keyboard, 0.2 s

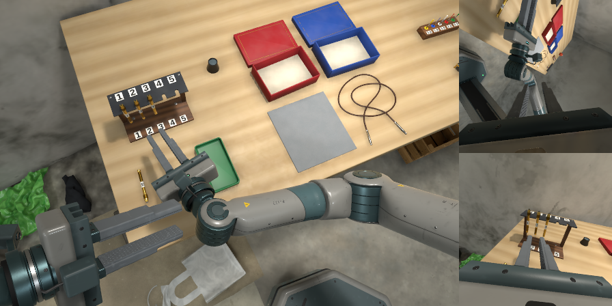R -141 684 280, -53 31 79, 83 0 56, 20. L -68 480 63, 79 46 41, -1 -66 75, 34. Camera 782, 4 94 34, 100 -4 0

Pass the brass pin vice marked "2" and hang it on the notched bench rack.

R> d5 r4 s8
